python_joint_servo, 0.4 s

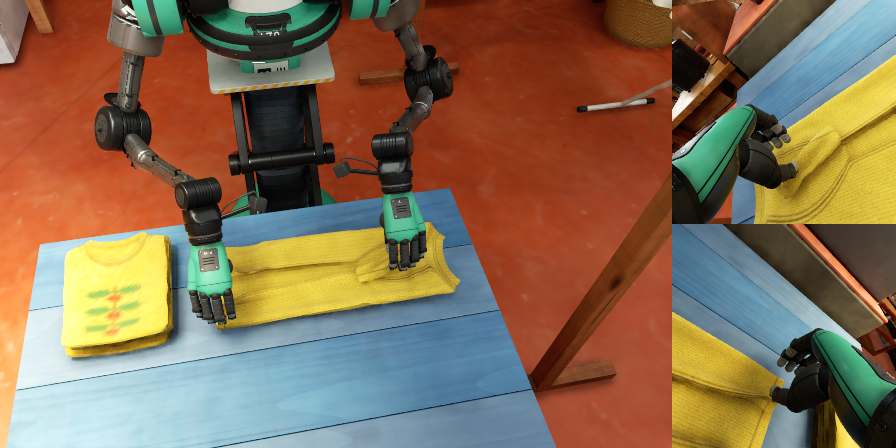R joints 26 25 -29 104 9 -71 34, 555 -151 55, 10 1 -100, 100 0 10, 28, tips 15 25 125, 21 68 125, 4 69 125, -12 69 122, -28 71 109. L joints 15 30 -22 117 9 -73 33, 504 180 61, 10 0 -100, -100 0 -10, 28, tips 15 -25 125, 21 -68 126, 4 -68 125, -13 -69 122, -28 -71 109. Torso joints 253. Base. Camera 1113 -51 988, -60 11 -79, 18 98 1
right.servo_j([0.447, 0.434, -0.500, 1.816, 0.161, -1.241, 0.594])
right.gripper.move(0.028)
right.move_thumb(0.015, 0.025, 0.125)
right.move_index(0.021, 0.068, 0.125)
right.move_middle(0.004, 0.069, 0.125)
right.move_ring(-0.012, 0.069, 0.122)
right.move_little(-0.028, 0.071, 0.109)
left.servo_j([0.253, 0.518, -0.391, 2.035, 0.165, -1.277, 0.572])
left.gripper.move(0.028)
left.move_thumb(0.015, -0.025, 0.125)
left.move_index(0.021, -0.068, 0.126)
left.move_middle(0.004, -0.068, 0.125)
left.move_ring(-0.013, -0.069, 0.122)
left.move_little(-0.028, -0.071, 0.109)
torso.move(0.253)
base.move(0.000, 0.000, 0.000)

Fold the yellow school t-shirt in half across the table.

right.servo_j([0.475, 0.424, -0.499, 1.800, 0.188, -1.277, 0.579])
right.gripper.move(0.030)
right.move_thumb(0.015, 0.024, 0.125)
right.move_index(0.021, 0.069, 0.125)
right.move_middle(0.004, 0.070, 0.125)
right.move_ring(-0.012, 0.070, 0.122)
left.servo_j([0.293, 0.508, -0.394, 2.016, 0.194, -1.324, 0.556])
left.gripper.move(0.030)
left.move_thumb(0.015, -0.024, 0.125)
left.move_index(0.021, -0.069, 0.126)
left.move_middle(0.004, -0.069, 0.125)
left.move_ring(-0.013, -0.070, 0.122)
left.move_little(-0.028, -0.072, 0.109)
